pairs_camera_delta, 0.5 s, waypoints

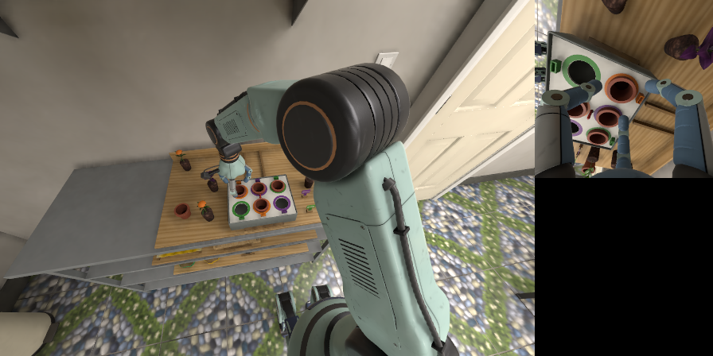R -120 25 674, -2 61 79, -6 -79 61, 70, tips 0 -43 147, 37 21 146, -37 21 146. Base. Camera 668, 0 -61 -79

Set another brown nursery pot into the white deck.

position x=-93 y=+1 z=-50 rotation rx=-0.6 ry=+4.1 rz=+4.6 grip=+1 thumb thumb_x=+0 thumb_y=+1 thumb_z=+0 index index_x=+1 index_y=+1 index_z=+0 middle middle_x=-1 middle_y=+0 middle_z=+0 | base forward=+0 left=+0 turn_left=+0.0
